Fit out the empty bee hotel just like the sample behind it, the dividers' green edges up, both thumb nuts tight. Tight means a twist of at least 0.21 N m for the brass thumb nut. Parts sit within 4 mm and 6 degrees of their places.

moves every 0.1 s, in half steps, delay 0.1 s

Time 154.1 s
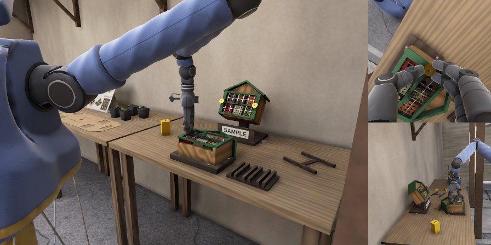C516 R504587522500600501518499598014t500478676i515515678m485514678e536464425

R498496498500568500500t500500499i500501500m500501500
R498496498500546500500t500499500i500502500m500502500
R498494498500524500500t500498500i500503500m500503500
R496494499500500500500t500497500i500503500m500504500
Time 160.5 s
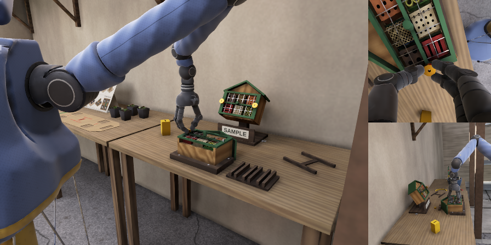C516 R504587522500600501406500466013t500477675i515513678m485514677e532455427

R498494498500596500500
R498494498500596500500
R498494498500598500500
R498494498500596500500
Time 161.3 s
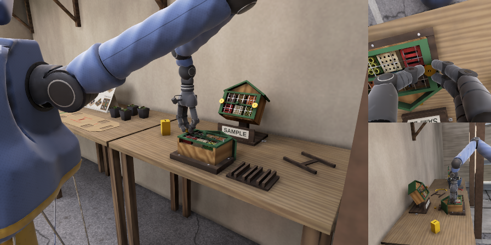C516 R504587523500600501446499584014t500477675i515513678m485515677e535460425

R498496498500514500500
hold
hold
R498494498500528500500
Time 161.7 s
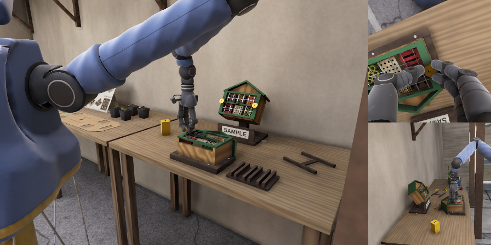C516 R504587523500600501455499589014t500477675i515513678m485516678e535461425

R498494498500550500500
R501496496500538500500t500520492m500479492
Ri500485493m500477491
R503496496498504498500m500475490
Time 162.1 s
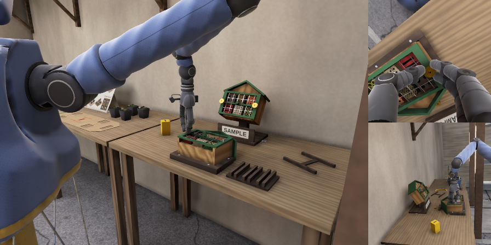C516 R504587523500600502477498597012t500479675i515510677m485519679e536462425

hold
hold
R503496496500500500500t500514495i500490495m500480493
Rt500505499i500496499m500493498
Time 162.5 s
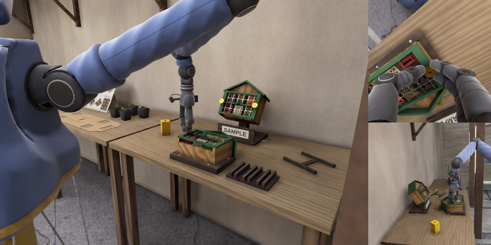C516 R504587523501600501478499597012t500479675i515509677m485519679e536462425

Rt500499500i500501500m500501500
Rt500498500i500502500m500502500
Rt500497499i500503499m500502499
Rt500496500i500503499m500503499
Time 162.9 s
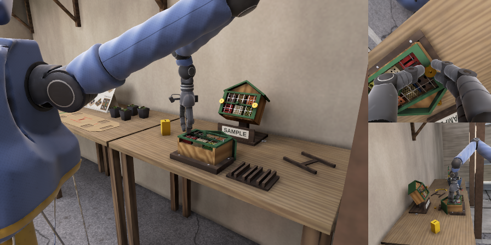C516 R504586522500600501478499597017t500478675i515512678m485522679e536462425

Rt500493501i500516500m500507499
Rt500495501i500518500m500507499
Rt500498501i500518500m500504500
Ri500506501m500501500
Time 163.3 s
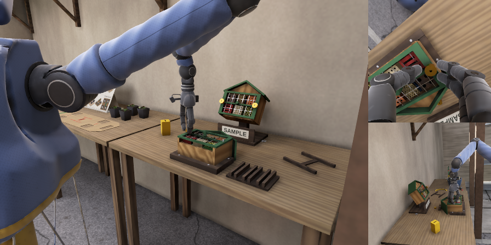C516 R504586522500600501478499598034t500471676i515527677m485529678e536462425

Rt500500501i500499501m500499500
Ri500496501
R496498499500498500500
R498496500500484500500i500498500m500499500e498496500
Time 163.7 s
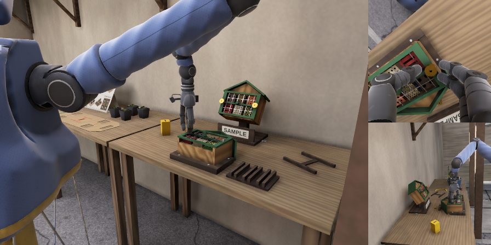C516 R504587522500600501477499597035t500471677i515529678m485529678e536462425

R500496500500470500500
R500496502500464500500
R498498502500466500500
R498498500500478500500
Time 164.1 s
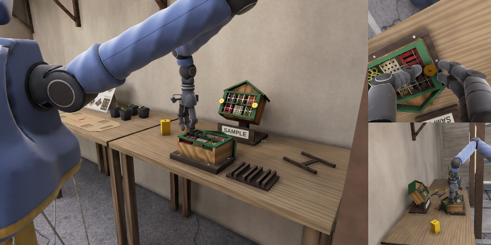C516 R504586523500600501457499590034t500471677i515528678m485528678e535461426

R498496500
hold
Rt500505500i500495500m500496500
Ri500494500m500495500
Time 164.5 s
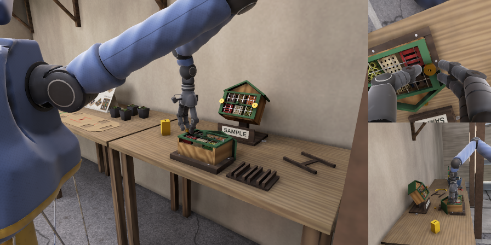C516 R505586523500600501452499587034t500471677i515528678m485528678e535460426

Rt500505500i500494500m500495500
Rt500505500i500494500m500495500
Rt500501500i500494500m500495500
Ri500494500m500495500
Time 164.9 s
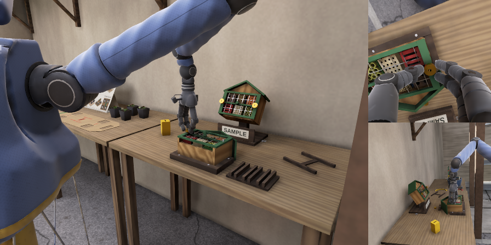C516 R505586523500600501452499588022t500477677i515520678m485521678e535460426

Ri500499499m500495500
Ri500500499m500495500
R498498498m500495500
Rt500507498i500494499m500497499
Rt500518493i500486495m500489495
Rt500522491i500483494m500485493
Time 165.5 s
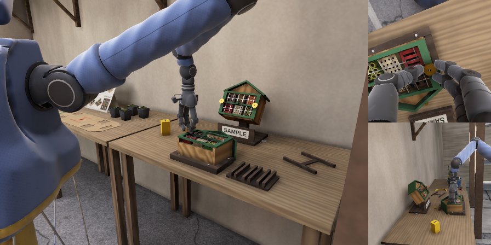C516 R505586523500600501452499588019t500476677i515519678m485517679e535460426

Rm500485493
Rt500522490i500482492m500483492
Rt500525489i500480492m500481492
Rt500527487i500478491m500480491
R496496499500508498500
R496496499500542498500
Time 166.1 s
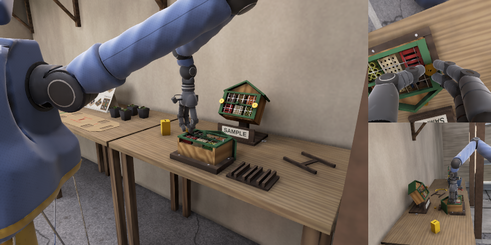C516 R505587523500600501452499588015t500479676i515516678m485515677e535461426

R498496500500574500500
R498496500502558500500
R498496500502524500500
R500496500500506500500
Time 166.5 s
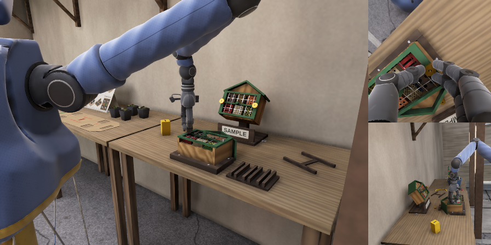C516 R504587523500600501487499599013t500479676i515515677m485515677e536462425

R500496500
Rt500521491i500485494m500483493
R500496500500494500500t500508497i500494498m500493498
R500494500500490500500t500499500i500501500m500501500
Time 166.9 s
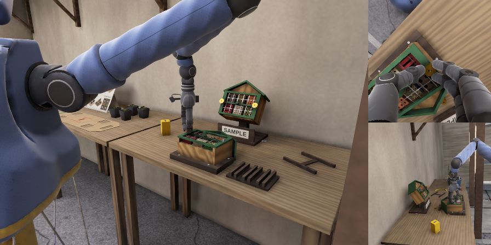C516 R504587523500600501486499599014t500479676i515515678m485515678e536463425

R498494500500492498500t500498500i500502500m500502500
Rt500498500i500503500m500503500
R498494498t500497500i500503500m500504500
R498492498i500506500m500506500
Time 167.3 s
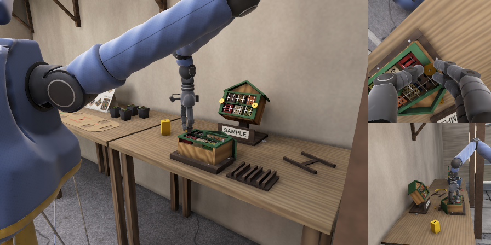C516 R505586523501600501483499599020t500475676i515518678m485518678e536462426

R502470500502498498500t500492500i500511500m500511500e490484488
R507448505505496495500t500495500m500509500e481470480
R522456512511492486500
R539480519516488479500
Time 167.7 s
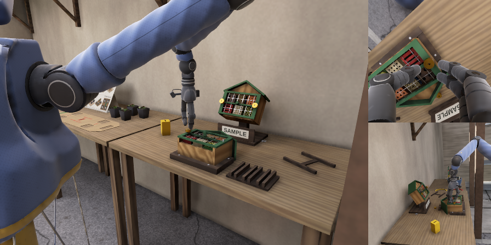C516 R506579524504600504481497598036t500469676i515528678m485528678e533458423

R552496526519484473500
R556498527518484469500
R561500532516482468500
R570502538513478472500
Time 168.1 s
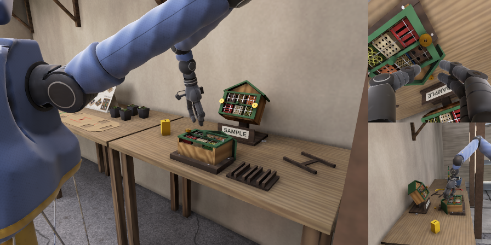C516 R518578530522596518468490594038t500469676i515529678m485529678e532457420

R583508544503476482500
R593510548491474494500
R585512546482476507500e517522538
R570512539479480516500
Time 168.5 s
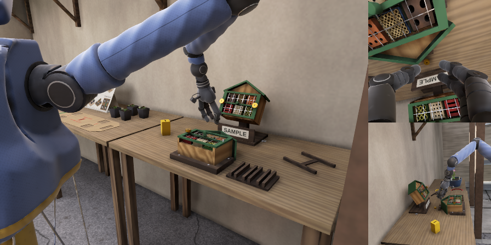C516 R537581540526594521451494587038t500469676i515529678m485529678e535462422

R555508531480484519500e521534553
R544510525482488519500e521536551
R539514519485490517500
R533528518487490514500
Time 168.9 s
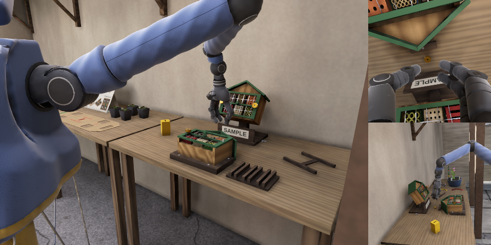C516 R549584546510599508441499581038t500469676i515529678m485529678e539467433

R529546518488492512500
R522560510490494508500
R511568504495496505500
R504566499
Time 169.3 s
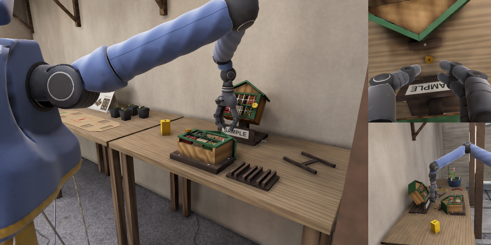C516 R555598550500600499437501577038t500469676i515529678m485529678e541471448

R500554498
R496534499
hold
hold
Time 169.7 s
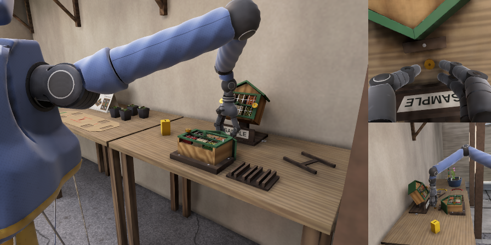C516 R555606550500600500437501577038t500469676i515529678m485529678e542476450

R498496498
hold
hold
R497512495
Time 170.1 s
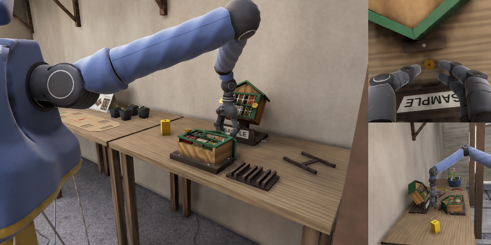C516 R555606550500600500437500577038t500469676i515529678m485529678e542476450

R497528495
R499532496
R498526498t500504500i500496500m500496500
R496516497i500495500
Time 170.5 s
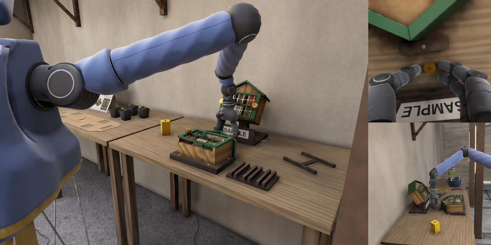C516 R555612549500600500437500577037t500469676i515529678m485529678e543479450

R496506497502500500500t500504500m500496500
Rt500504500i500495500m500496500
Rt500504500i500495500m500496500
Rt500504500m500496500
